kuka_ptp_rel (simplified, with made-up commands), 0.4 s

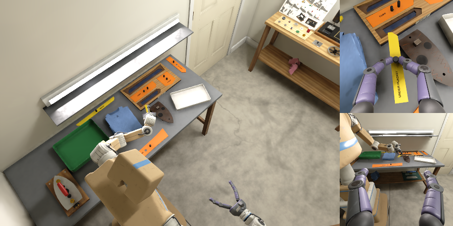R joints 36 72 -28 94 -58 59 132, 368 -283 331, 9 98 -17, 99 -10 -4, 126, tips 0 -74 146, 0 74 147. L joints 27 25 -32 81 55 -80 115, 502 481 87, 39 56 -73, 82 -58 0, 7, tips 0 11 145, 0 -13 146. Torso joints 539. Base. Camera -50 -316 1684, 36 37 -86, 71 -70 0

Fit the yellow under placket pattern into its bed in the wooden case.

R: PTP_REL {A1 0.11, A2 -0.05, A3 -0.09, A4 -0.07, A5 -0.06, A6 -0.02, A7 -0.03}
L: PTP_REL {A1 -8.93, A2 -6.39, A3 26.96, A4 10.39, A5 -25.11, A6 6.55, A7 -11.85}
L: GRIP(0.0)
